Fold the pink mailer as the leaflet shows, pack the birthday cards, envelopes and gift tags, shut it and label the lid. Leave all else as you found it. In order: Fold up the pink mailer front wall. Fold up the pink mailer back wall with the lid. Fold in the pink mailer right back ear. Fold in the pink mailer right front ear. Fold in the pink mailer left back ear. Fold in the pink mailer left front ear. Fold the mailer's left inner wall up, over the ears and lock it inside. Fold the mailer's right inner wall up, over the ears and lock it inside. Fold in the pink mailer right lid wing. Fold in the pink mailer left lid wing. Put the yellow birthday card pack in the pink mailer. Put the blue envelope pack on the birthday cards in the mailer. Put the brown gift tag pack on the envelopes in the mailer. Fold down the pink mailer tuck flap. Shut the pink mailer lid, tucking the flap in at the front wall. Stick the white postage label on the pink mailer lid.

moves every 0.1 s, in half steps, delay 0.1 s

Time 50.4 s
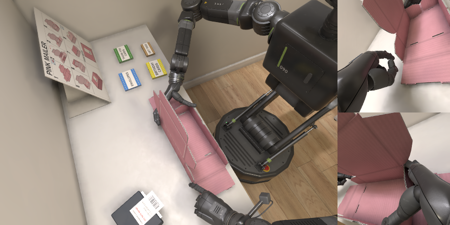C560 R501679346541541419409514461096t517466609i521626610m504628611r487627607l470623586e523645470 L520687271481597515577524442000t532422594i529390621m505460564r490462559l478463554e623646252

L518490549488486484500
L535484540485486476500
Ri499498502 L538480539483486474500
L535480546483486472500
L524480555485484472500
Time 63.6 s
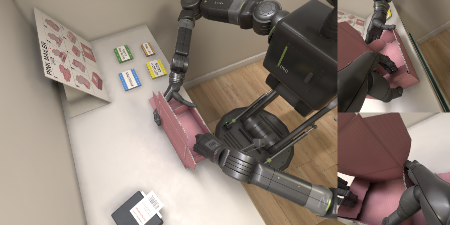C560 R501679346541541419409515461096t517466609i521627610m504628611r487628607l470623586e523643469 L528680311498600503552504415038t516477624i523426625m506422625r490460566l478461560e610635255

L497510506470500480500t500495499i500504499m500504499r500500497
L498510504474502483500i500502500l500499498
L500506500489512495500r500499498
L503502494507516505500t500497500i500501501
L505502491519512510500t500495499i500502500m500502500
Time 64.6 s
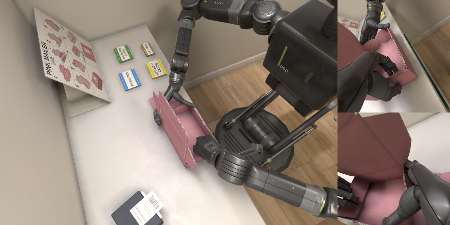C560 R501679346541541419409515461096t517467609i521626610m504628611r487628607l470623586e523643469 L528682309497600508545508411025t516470623i524430625m506429624r490459562l479460556e608636256

Rt481510504i500499501 L507498489528500515500t500494499i499507499m500504500r499500499
L505500489524500515500i499508498m500505499
Ri499499501 L503500492519500510500t501493498i499508498m500505498r500500499l500500499
L503498494513500508500t501493498i499509498m500506498r500500499
L502498496507500505500t501493498
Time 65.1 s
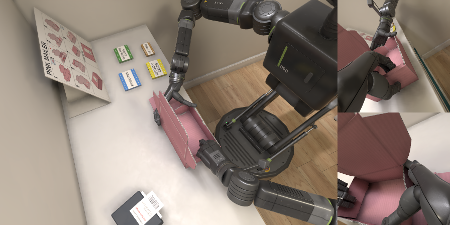C560 R502679346541541419409514461096t517467609i521626609m504628611r487628607l470623586e523643469 L528682309486595528542532415017t516465623i524434625m506433624r490459561l478460555e617645254

Lt501492498i499508498m500505499r500499499l501500499
L500496500502500500500t500491497i499508498m500505499r500499498
Ri499499502 Lt501489497i499508498
Lt501488496i499508498m500505499l500499499
Lt501487495
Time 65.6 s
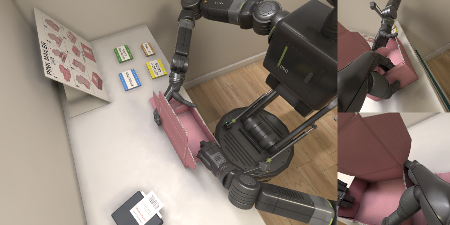C560 R501679346541541419409514461096t517467609i521628610m504628611r487628607l470623586e523643469 L528682308484594530542534416009t516462622i523439624m506438623r490458560l479460554e618647254

Ri500497502 Lt501485495i499507498m499505499r500500499
Lt501484494i499507498m499505498l500500499
Lr500500499
Ri500497502 L500496502500500500500t501493497i500503499m500502499
L500496502498500498500t500501500i500500499m501500500r500500501l500500501
Ri500496501 Li500499500r500500501
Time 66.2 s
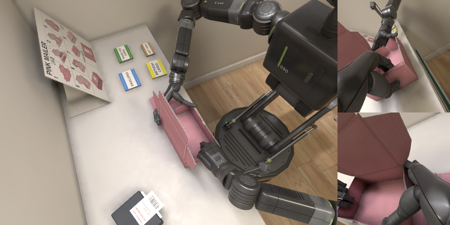C560 R501679346541541418409514461096t517466609i521627610m504628611r487628607l470623586e523643469 L528682308485594530542534416005t515461622i523441624m506440623r490458559l478459553e618647254

L500496502498500500500
R494512499502498502500t480508502i500499499m500501498r500501499l500501499 Li500501500
R492502497506494497500t480508503i499500500m500501499 L502500500t500497499
R489492495507492493500t482505500i500502498m500503498r500503497l499502497 Lt500496499i500503499
R487482494507492491500t486503499i501503498 Lt500495499m499502499
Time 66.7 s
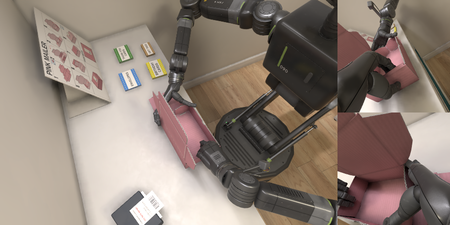C560 R502679346544541420410519460096t512468609i520626609m504628610r487629607l470624585e521640468 L528682308485595529542533415011t516465623i523438625m507438624r490458559l478459554e617646254

R493484495505492493500t491501498 Li499504499
Rt498499498i501502499m500500499 Lt500495498
R502496500t503497499 Li499504499m500502499
Rt506496499 Lt500498499i501500500m500498501r500501502l501501502
Rt512495499 Lt500498500m500499501r500501506l501502505
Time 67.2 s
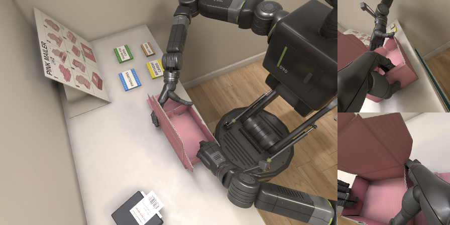C560 R500676345551541424414526456096t502468608i521630606m504630608r487631604l470623586e520636466 L528682308485595529542532416010t516464623i523439625m506439624r490458560l478459554e617646254

Rt511496498 Lt500493499i500503500m500502500r500501503l501501503
Rt508498499 Lt501489497i499506498m500505498r500499498l500499498
Lr500500497l501500497
Rt502500500i500500501 Lt501489496i499506498m500505498r500500497l501499498
Lr500500497l500499498
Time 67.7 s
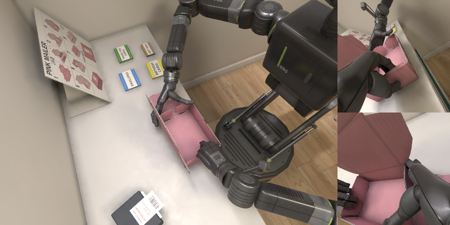C560 R500676345550541424414525456096t514464606i521630606m504630608r487631604l470623586e520636466 L528682308485595529542533416008t516463623i523440624m506439624r490459561l479460555e617646254

Ri500499501 Ll500500498
L502498500498500500500r500499497l500500498
R495498511500496500500 L502498500492500497500l500499498
R480496532502488502500i500499501 L500498502487500492500
R468494547502482504500 L500498504485500492500r499499499
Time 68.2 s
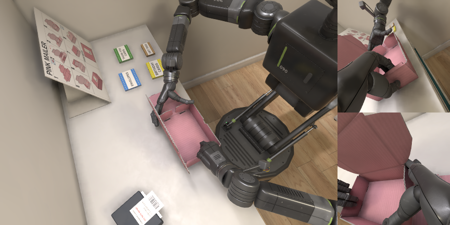C560 R499676346551541425414525456096t515464606i521630607m504630608r487631604l470623586e520637467 L528682308486595527543530415006t516462623i523441624m506441623r490458557l479459552e617645254

R467490555503478506500 L500500504481500492500r499499499
R468486563507478513500i500500499 L500502504477500489500
R472480565510478521500 L500506504477500487500e471466509
R478478566513480526500 L502512504481500490500
R482478564515482528500 L502516502485500492500
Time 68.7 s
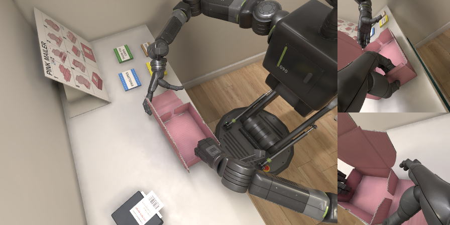C560 R491674361560550437421521442096t515464606i521629607m504630608r487631604l470623586e524639472 L528683309495599509545511411005t516461622i523441624m506441623r490457556l478458551e611638255

R485480563513484530500 L502522502489500493500t500492498
R485484557513482530500 L502526502491500495500
R488486547511480527500 L504530500495500495500
R492492537507478527500 L504532498497500494500m500502500
R494498532505478527500 L504534498497500494500t500490497
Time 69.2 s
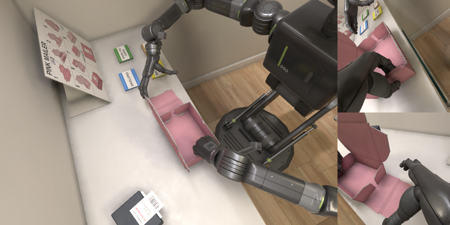C560 R487670378553571454428508431096t515464606i521629607m504630608r487631604l470623586e528635478 L528684309498600499545500411005t516462623i523442624m506442623r490457554l478458551e608635257

R497500526505478525500 L504536498497500494500
R497500524505476527500
R497502522503476527500
R497502524503476527500 L506534497
R499500524505476525500 L506526497
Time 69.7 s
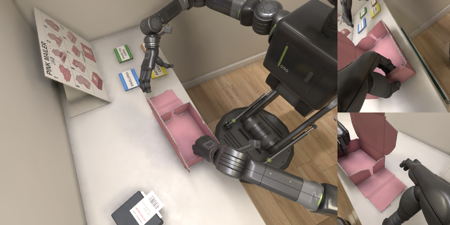C560 R486671387542585467444495417096t515464606i521629607m504630608r487631604l470623586e530634480 L527684309499600496545497411005t516463623i523443624m506443623r490457553l478458551e606634257

R499500524505476527500 L506512497
R498500518504482521500 L506504499
R501498508501490510500 Lt501489496i500504499m500503499
L504506498
Li499505499
